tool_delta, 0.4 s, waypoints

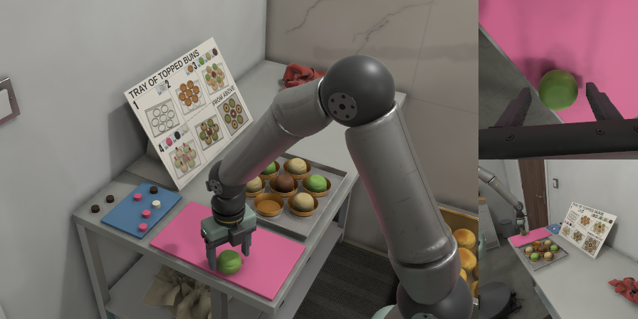R -22 822 755, 0 100 0, 86 0 51, 73. Base. Camera 863, 0 59 81, 100 0 0

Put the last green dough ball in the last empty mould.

R500500501500500500469
